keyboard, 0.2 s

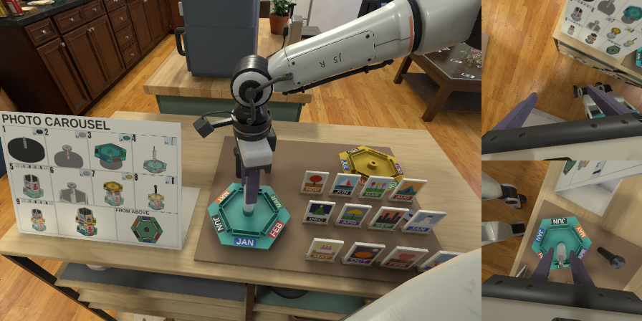R 19 422 342, 0 100 0, -17 0 98, 40. L -472 175 58, 0 100 0, 90 0 44, 128. Base. Head -26 44. Camera 1350, 0 69 72, 100 0 0

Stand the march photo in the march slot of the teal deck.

R> r16 s1
